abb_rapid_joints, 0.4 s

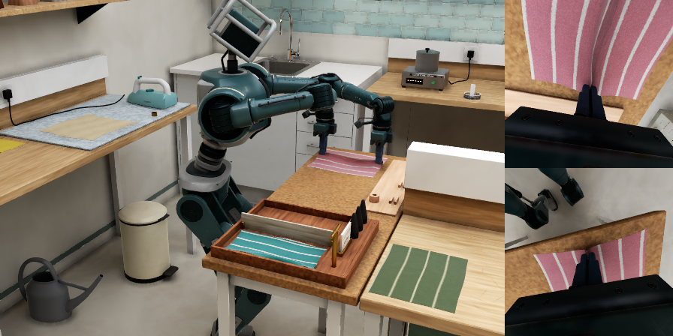R joints 102 -11 -105 85 -76 75 -71, 351 138 909, 0 -1 -100, 29 96 -1, 2. L joints 89 16 -92 66 -91 88 -146, 560 75 908, 0 0 -100, 29 96 0, 2. Torso joints 362. Base. Camera 439 -1935 1642, -16 92 -36, 99 17 0
T_ROB_R: MoveAbsJ [101.7,-11.0,-104.8,85.0,-76.3,74.8,-70.8], vmax, fine, tool0;
T_ROB_R: g_MoveTo 2.1;
T_ROB_L: MoveAbsJ [88.5,15.6,-91.5,66.1,-90.5,87.6,-146.2], vmax, fine, tool0;
T_ROB_L: g_MoveTo 2.1;
Set_torso [362.1];
Set_base [0.0,0.0,0.0];

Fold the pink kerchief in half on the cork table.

T_ROB_R: MoveAbsJ [108.0,-9.9,-99.7,84.5,-70.6,79.9,-72.4], vmax, fine, tool0;
T_ROB_R: g_MoveTo 4.2;
T_ROB_L: MoveAbsJ [94.1,15.3,-88.9,65.3,-87.4,93.5,-146.6], vmax, fine, tool0;
T_ROB_L: g_MoveTo 4.8;
Set_torso [361.3];
Set_base [-0.1,-0.1,0.0];
